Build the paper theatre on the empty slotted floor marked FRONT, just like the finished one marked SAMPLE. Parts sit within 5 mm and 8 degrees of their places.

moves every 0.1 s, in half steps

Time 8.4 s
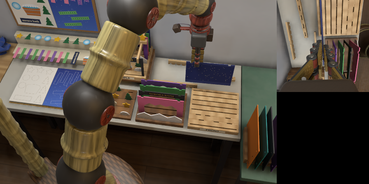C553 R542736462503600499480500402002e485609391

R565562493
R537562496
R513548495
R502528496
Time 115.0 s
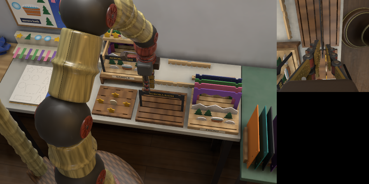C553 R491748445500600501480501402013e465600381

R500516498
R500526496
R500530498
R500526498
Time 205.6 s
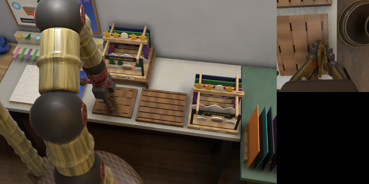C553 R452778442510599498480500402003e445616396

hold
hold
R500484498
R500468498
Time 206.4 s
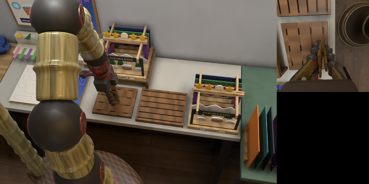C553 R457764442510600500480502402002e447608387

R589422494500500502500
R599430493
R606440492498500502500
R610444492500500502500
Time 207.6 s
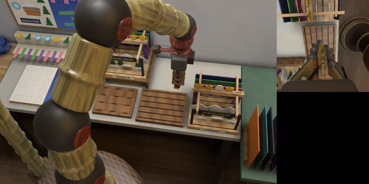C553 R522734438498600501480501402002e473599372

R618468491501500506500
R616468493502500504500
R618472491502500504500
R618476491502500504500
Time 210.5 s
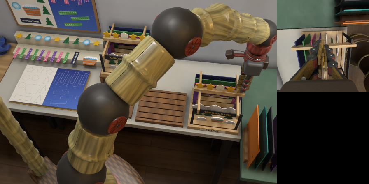C553 R580742435501600501480501402002e508618381

R488504501497500477500
R492506499496500483500
R496508500
R500506498
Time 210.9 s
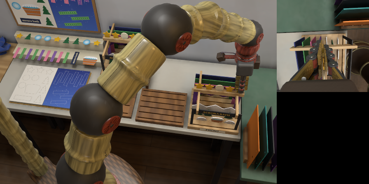C553 R578744435510599498480501402002e503616382

hold
R498498496
hold
hold
hold
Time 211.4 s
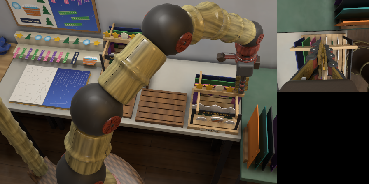C553 R578744435510599499480501402002e503616382

R498498498500500500510
R498498498500500500507
hold
hold
hold
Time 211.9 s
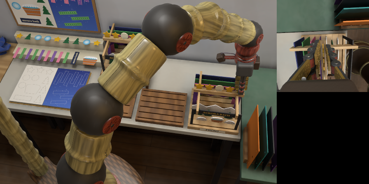C553 R578745435510599498480501402013e503616382

hold
R500492498
R500478498
R498458496
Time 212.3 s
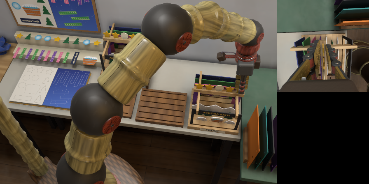C553 R578743435510599498480501402013e503616381

R497438488
R495426477500500500527
R493418459
R490416447
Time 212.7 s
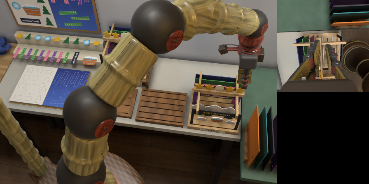C553 R577728430511599499480501402013e498609376

R490432443
R490460450
R492498463
R496524479
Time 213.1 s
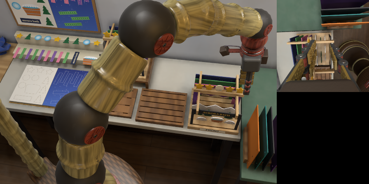C553 R576722421511599499480501402038e493603369

R497532490
R498524496
hold
R496500496
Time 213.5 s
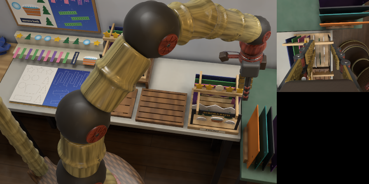C553 R576727421510599498480500402040e494604370

hold
hold
hold
hold
hold
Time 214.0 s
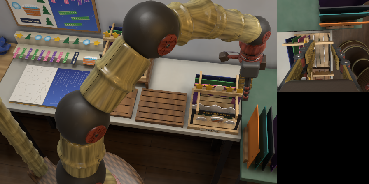C553 R576727420510599498480500402040e494604369

hold
hold
hold
hold
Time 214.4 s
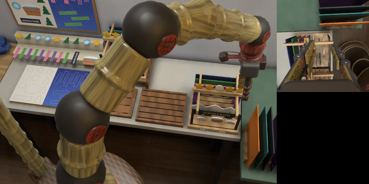C553 R576727420510599498480500402040e494604369

hold
hold
hold
hold
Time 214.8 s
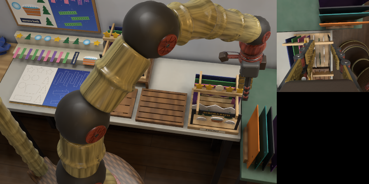C553 R576727420510599498480500402040e494604369

done
